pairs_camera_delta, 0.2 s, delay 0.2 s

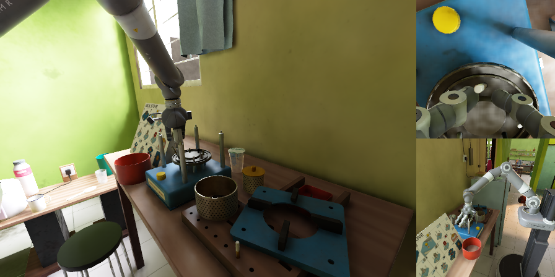R -118 46 757, 7 94 33, -25 -30 92, 14, tips 0 -20 176, 30 125 157, 0 17 178, -30 124 157. Base. Camera 400, -7 -96 -28

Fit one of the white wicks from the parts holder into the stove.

position x=-3 y=-19 z=+8 rotation rx=-2.3 ry=+6.3 rz=+2.1 grip=-7 thumb thumb_x=+0 thumb_y=+3 thumb_z=+0 index index_x=+0 index_y=+0 index_z=+0 middle middle_x=+0 middle_y=-3 middle_z=-1 ring ring_x=+0 ring_y=+0 ring_z=+0 | base forward=+0 left=+0 turn_left=+0.0
